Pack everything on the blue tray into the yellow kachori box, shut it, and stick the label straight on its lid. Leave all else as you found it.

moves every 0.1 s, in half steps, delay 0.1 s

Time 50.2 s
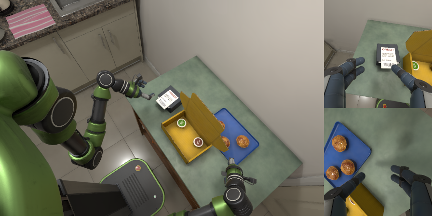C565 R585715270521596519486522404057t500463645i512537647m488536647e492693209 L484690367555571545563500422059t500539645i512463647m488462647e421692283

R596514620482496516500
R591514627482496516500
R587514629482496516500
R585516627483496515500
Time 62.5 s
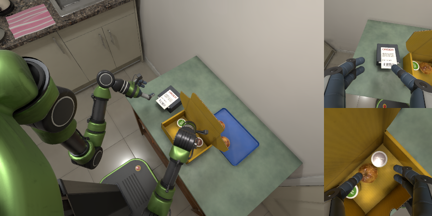C565 R544716308530595500494502400069t500457645i512542647m488543646e492693216 L484691367555571544563500422059t500539645i512463647m488462647e421692283

R552446365510474513500
R567458369509472518500
R586472380508472522500
R603486391508472525500
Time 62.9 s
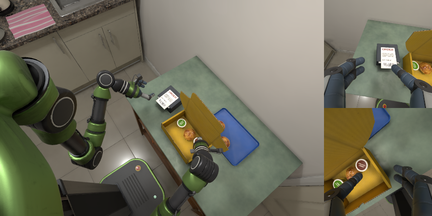C565 R552706286522597510508509401069t500457645i512542647m488543646e489693208 L484690366555571545563500422059t500539645i512463647m488462647e421692283

R622502406507472526500
R634516423505474529500
R642528445502472530500
R639534473500470528500
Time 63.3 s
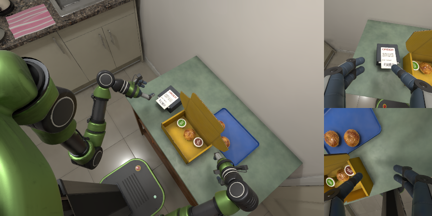C565 R570706270505598517523516404069t500457645i512542647m488543646e501692213 L484690367555571545563500422059t500539645i512463647m488462647e421692283

R614538525495466519500
R578538575489464507500
R536536618485466493500
R502532641484470485500
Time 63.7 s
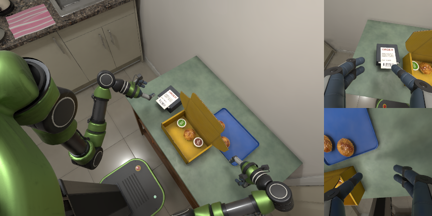C565 R591712271489598515538518409069t500457645i512543647m488543646e525685220 L484690366555571545563500422059t500539645i512463647m488462647e421692283

R486530648484472482500
R480528646487474482500
R483524630488476483500
R486520607491480485500
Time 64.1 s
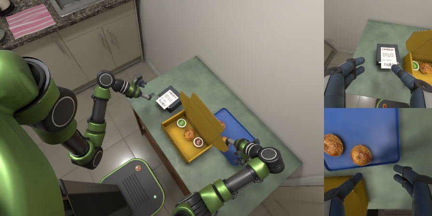C565 R591717292494600505553507415069t500457645i512543647m488543646e531679233 L484690367555571545563500422059t500539645i512463647m488462647e421692282

R490512569495488491500
hold
hold
hold
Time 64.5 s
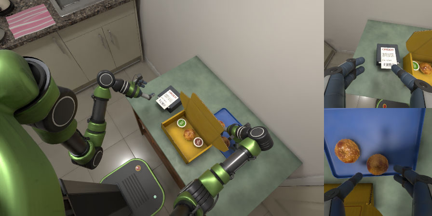C565 R589721309501600499562499421069t500457645i512543647m488543646e532674242 L484691367555571545563500422059t500539645i512463647m488462647e421692282

hold
hold
R500524497t500496500i500504500m500504500
R499550494
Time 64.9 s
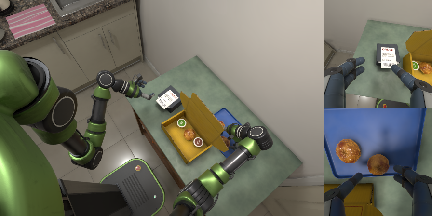C565 R589721309501600499562499421069t500457645i512543647m488543646e532674242 L484690367555571545563500422059t500539645i512463647m488462647e421692282

R499566494m500503500
R498566496
R498554496
R497542497
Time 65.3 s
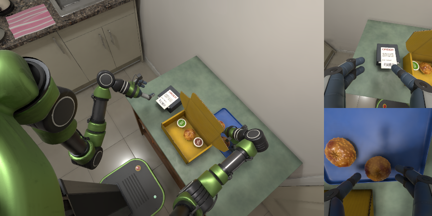C565 R589730309501600499562499421076t500453645i512546647m488546646e532675242 L484691367555571545563500422059t500539645i512463647m488462647e421692282

R498524499
R498512499
hold
hold
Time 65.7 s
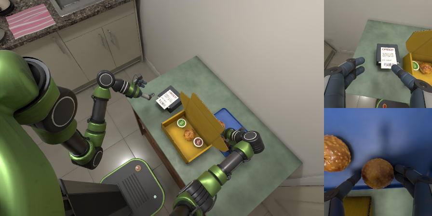C565 R589736308501600499562499421076t500453645i512546647m488546646e532675242 L484690367555571545563500422059t500539645i512463647m488462647e421692282

hold
Rt500506500i500495500m500495500
hold
Rt500506500i500495500m500495500
Rt500505500i500495500m500495500
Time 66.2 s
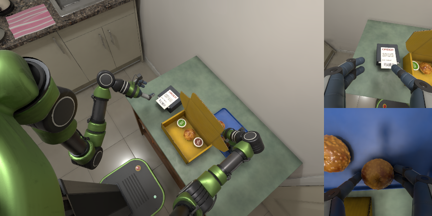C565 R589736308501600499562499421068t500458645i512542647m488542646e532675242 L484691367555571545563500422059t500539645i512463647m488462647e421692282

Rt500505500i500495500m500495500
Rt500500501i500500499m500495500
Rt500502500i500498500m500499500
Rt500505500i500497500m500498500
hold
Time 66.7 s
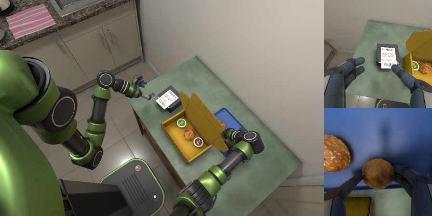C565 R589736308501600499562499421064t500459646i512541646m488539646e532675242 L484690367555571545563500422059t500539645i512463647m488462647e421692282

Ri500496500m500497500
Rt500505500m500496500
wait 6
R498496499t500503499
R498486496
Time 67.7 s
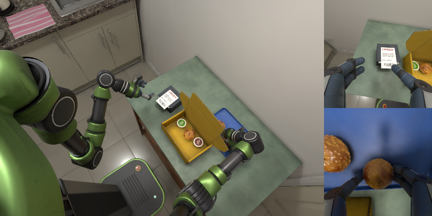C565 R589736308501600499562499421060t500462646i512539647m488538647e532675242 L484691367555571545563500422059t500539645i512463647m488462647e421692282

R500474490
R503460477502502501500m500498500
R507452462506502502500t500502500
R513446433509506505500
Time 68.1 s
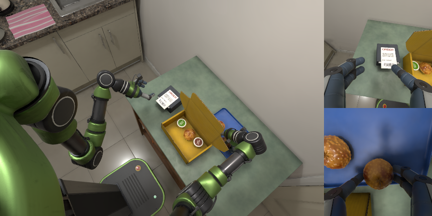C565 R590732306501600500561499421059t500462645i512539647m488538647e532675241 L484691367555571545563500422059t500539645i512463647m488462647e421692282

R521444407513508506500t500503500i500496500m500497500
R523448382517510508500
R523452369517512508500
R511456365517512508500
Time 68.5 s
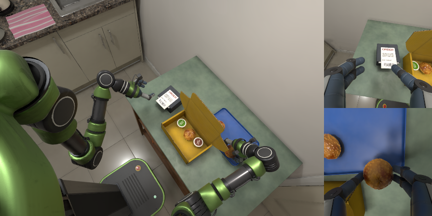C565 R593723291497600508557508419059t500462645i512538647m488537647e530679232 L484691367555571544563500422059t500539645i512463647m488462647e421692282

R492454370516514505500
R452454394516512500500
R414454425512512494500
R383460470505510491500
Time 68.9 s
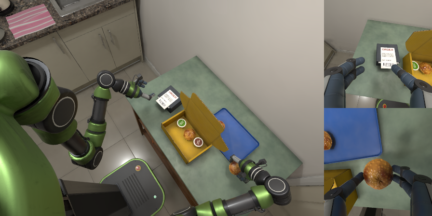C565 R591715271497598518551517416058t500462645i512538647m488537647e525685220 L484690366555571545563500422059t500539645i512463647m488462647e421692282

R368464507499510489500
R368472543494510488500
R371476565493510489500
R379480580493508489500
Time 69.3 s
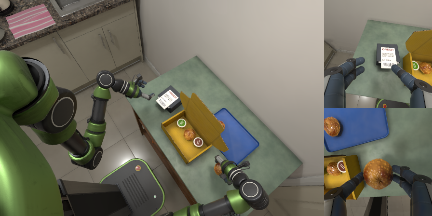C565 R570710273505598518547513413058t500463645i512538647m488537647e506691215 L484690366555571545563500422059t500539645i512463647m488462647e421692283

R385484589490508490500
R389490593490508490500
R394496597490510490500
R401510595492508491500
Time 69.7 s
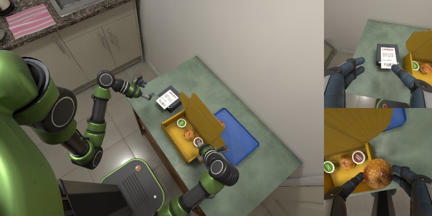C565 R551708287512599511543505410058t500463645i512538647m488537647e496693214 L484690367555571545563500422059t500539645i512463647m488462647e421692283

R410524587493508492500
R430542564494506495500
R455550541
R477540520
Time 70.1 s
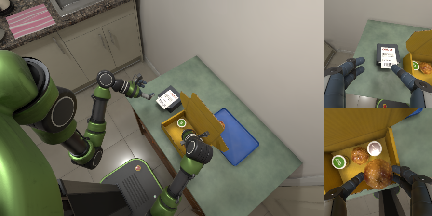C565 R537712301516598505539498408058t500463645i512538647m488537647e493693215 L484691367555571545563500422059t500539645i512463647m488462647e421692283

R491522505
hold
hold
R498500499
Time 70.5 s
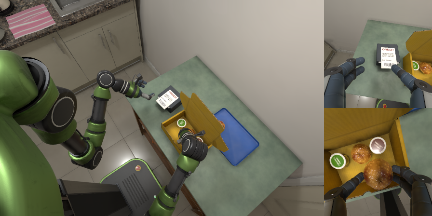C565 R536716303516598505538498408058t500463645i512538647m488537647e492693215 L484690367555571545563500422059t500539645i512463647m488462647e421692283

hold
R500510500
R503530500
R504552501
R504568501
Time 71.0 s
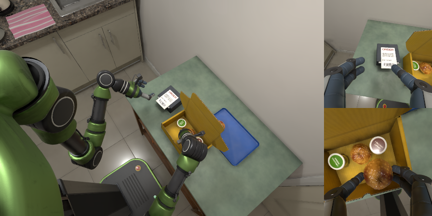C565 R536719303516599505538498408058t500463645i512538647m488537647e492693214 L484691367555571545563500422059t500539645i512463647m488462647e421692283

R502572501
R501568498
R500558497
R500544497
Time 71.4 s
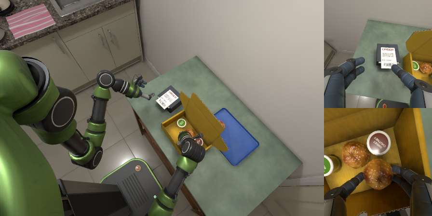C565 R536731303516599505538498408058t500463645i512538647m488537647e491693212 L484691367555571545563500422059t500539645i512463647m488462647e421692283

R498528499
hold
R498504499
hold
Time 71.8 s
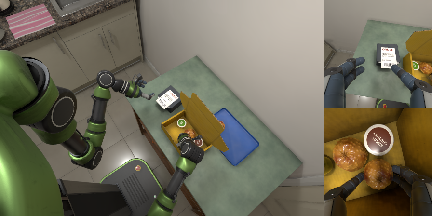C565 R536736303516599505538499408058t500463645i512538647m488537647e490693211 L484691367555571545563500422059t500539645i512463647m488462647e421692283

hold
hold
hold
Rt500501500i500499500m500499500
Rt500499500i500501500m500501500
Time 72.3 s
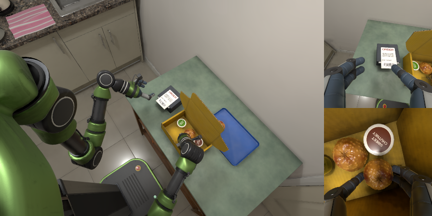C565 R536736303516599505538499408058t500463645i512538647m488537647e490693211 L484691367555571545563500422059t500539645i512463647m488462647e421692283

Rt500498500i500502500m500503500
Rt500496500i500504500m500504500
Rt500495500i500505500m500505500
Rt500495500m500504500
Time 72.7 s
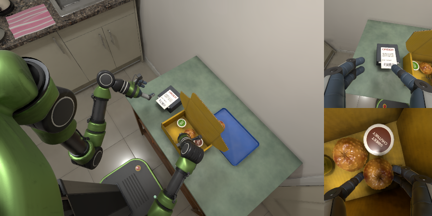C565 R536736303516599505538499408063t500460645i512540647m488540647e490693211 L484691367555571545563500422059t500539645i512463647m488462647e421692283

Rt500497500i500502500
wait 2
R498494499
R500470500
R500440503501500498500
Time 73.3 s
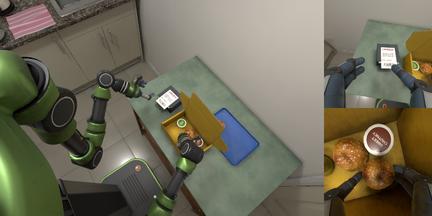C565 R536736303516599505538499408070t500456645i512543647m488543647e490693211 L484691367555571545563500422059t500539645i512463647m488462647e421692283

R499404507
R500378513503500500500
R501362518504500498500
R501354524504502498500
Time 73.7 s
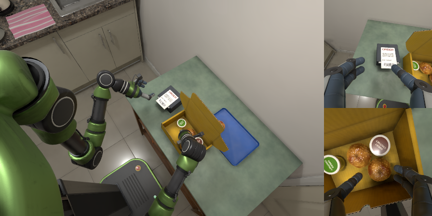C565 R537723305517598506539499408070t500456645i512543647m488543647e492693214 L484690367555571545563500422059t500539645i512463647m488462647e421692283

R502352530505502497500
R502350532505502497500
R502350535505502497500
R504352537507502498500
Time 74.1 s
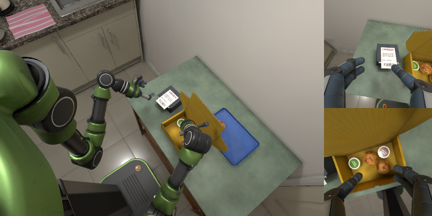C565 R537698310519598509538502407070t500456645i512543647m488543647e498691225 L484691367555571545563500422059t500539645i512463647m488462647e421692283

R510352539507502498500
R520354539507500501500
R536358539507498503500
R554366535508494506500
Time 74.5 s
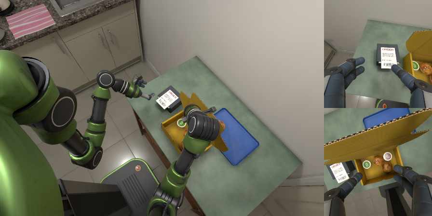C565 R539673316520597513537505407070t500456645i512543647m488543647e507684242 L484691367555571545563500422059t500539645i512463647m488462647e421692283

R581386530508488512500
R609414524506484518500
R630458517504480521500
R637502515501478521500
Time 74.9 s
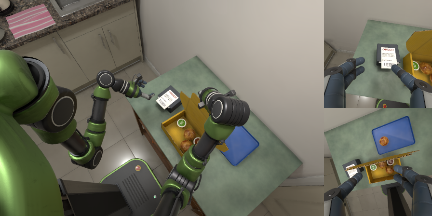C565 R550654323513597518542511410070t500456645i512543647m488543647e522672256 L484691367555571545563500422059t500539645i512463647m488462647e421692283

R622554514496478517500
R600592516494482513500
R570622518492486507500
R549636519490488500500
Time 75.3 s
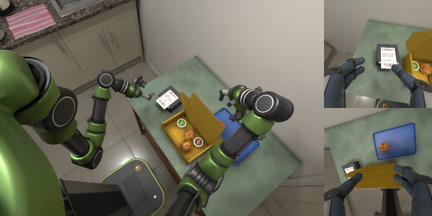C565 R570657325501598517550514415070t500456645i512543647m488543647e535664256 L484691367555571545563500422059t500539645i512463647m488462647e421692282

R533646519490490497500
R529650518488492496500
R525652517488492496500
R525650517488492496500
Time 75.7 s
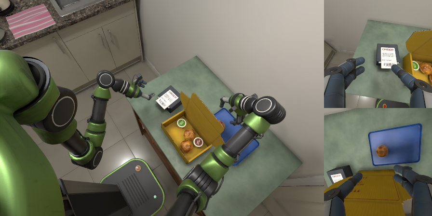C565 R579682329498599511556510418070t500456645i512543647m488543647e535666254 L484690367555571545563500422059t500539645i512463647m488462647e421692282

R523648519488492496500
R522640518488492496500
R519624515488492496500
R515602510491494495500
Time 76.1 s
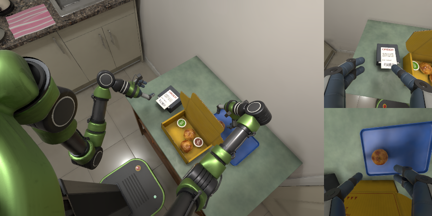C565 R584707332499600503560503420070t500456645i512543647m488543647e535665255 L484691367555571545563500422059t500539645i512463647m488462647e421692282

R509564505
R504532501
hold
hold
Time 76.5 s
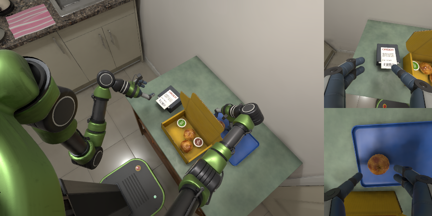C565 R586720334500600499562499421070t500456645i512543647m488543647e537661258 L484691367555571545563500422059t500539645i512463647m488462647e421692282

hold
hold
R498524496t500499500i500501500m500501500
R499548494
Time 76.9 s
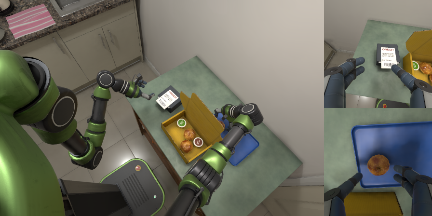C565 R586721334501600499562499421070t500456645i512543647m488543647e537661258 L484691367555571545563500422059t500539645i512463647m488462647e421692282

R499566492
R499566494m500501500
R498554496
R500540497
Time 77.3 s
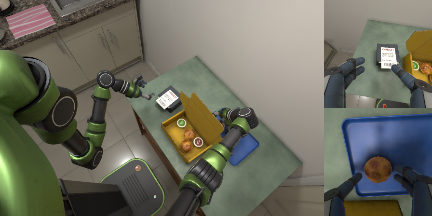C565 R586732333501600499562499421071t500456645i512544647m488543647e537660258 L484691367555571545563500422059t500539645i512463647m488462647e421692282

R500524497
hold
hold
hold
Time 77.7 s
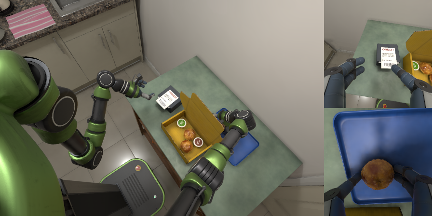C565 R587736333501600499562499421071t500455645i512544647m488544647e538658259 L484691367555571545563500422059t500539645i512463647m488462647e421692282

R497498497
hold
Rt500505500i500496500m500495500
hold
R498496499t500505500i500495500
Rt500501500i500500499m500495500
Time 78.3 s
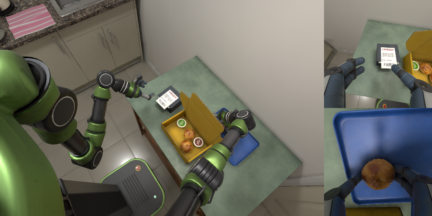C565 R586736333501600499562499421065t500459645i512541647m488540647e538659259 L484691367555571545563500422059t500539645i512463647m488462647e421692282

Rt500503500i500498500m500498500
Rt500505499i500497499m500497499
hold
Rt500505500i500496500m500497500
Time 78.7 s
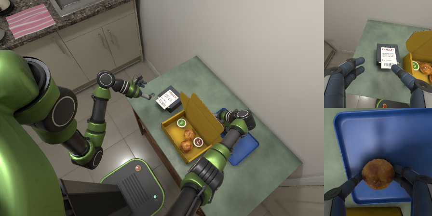C565 R586736333501600499562499421063t500460645i512541647m488539647e538659259 L484691367555571545563500422059t500539645i512463647m488462647e421692282

Rm500496500
Ri500496500
Rt500504500i500496500
hold
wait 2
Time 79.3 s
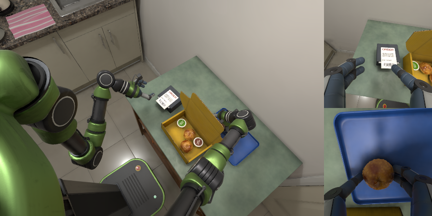C565 R586736333501600499562499421061t500461646i512539647m488538647e538659259 L484691367555571545563500422059t500539645i512463647m488462647e421692282

Rt500505500i500496500m500496500
hold
R497498497
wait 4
R498496496
R498484496t500503499
R501470493
